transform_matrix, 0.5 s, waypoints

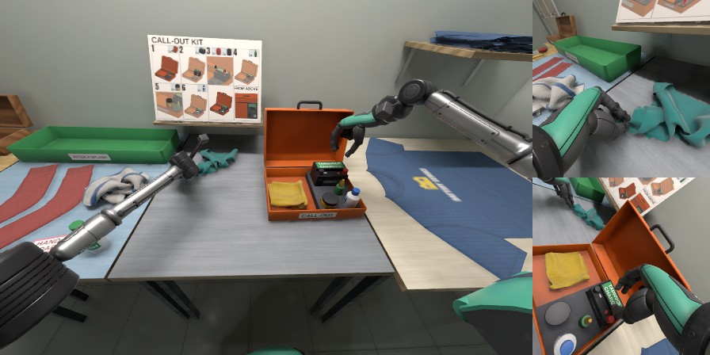R 557 -401 979, -1 2 -100, 91 41 0, 28, tips 15 25 124, 24 68 125, 6 68 125, -10 40 66, -21 39 59. L 750 84 819, 42 -28 -86, -67 -74 -8, 2, tips 14 -36 125, 24 -47 125, 6 -59 125, -10 -40 66, -21 -39 59. Base. Head -16 33. Camera 164 -25 1277, 71 -23 -66, -27 -96 4
right matrix: -0.414 0.910 -0.008 0.557 0.910 0.414 0.023 -0.401 0.024 0.002 -1.000 0.979; gripper: 0.028; thumb: 0.015 0.025 0.124; index: 0.024 0.068 0.125; middle: 0.006 0.068 0.125; ring: -0.010 0.040 0.066; little: -0.021 0.039 0.059
left matrix: 0.612 -0.671 0.418 0.750 -0.615 -0.736 -0.283 0.084 0.497 -0.084 -0.864 0.819; gripper: 0.002; thumb: 0.014 -0.036 0.125; index: 0.024 -0.047 0.125; middle: 0.006 -0.059 0.125; ring: -0.010 -0.040 0.066; little: -0.021 -0.039 0.059
base: 0.000 0.000 0.000
head: -0.280 0.570

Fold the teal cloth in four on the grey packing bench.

right matrix: -0.358 0.926 -0.118 0.556 0.893 0.376 0.246 -0.332 0.272 -0.017 -0.962 0.991; gripper: 0.040; thumb: 0.015 0.019 0.124; index: 0.024 0.074 0.125; middle: 0.006 0.074 0.125
left matrix: 0.482 -0.777 0.404 0.723 -0.740 -0.608 -0.287 0.080 0.469 -0.160 -0.869 0.933; gripper: 0.000; thumb: 0.015 -0.038 0.125; index: 0.024 -0.048 0.125; middle: 0.006 -0.051 0.125
base: 0.000 0.000 0.001
head: -0.279 0.570
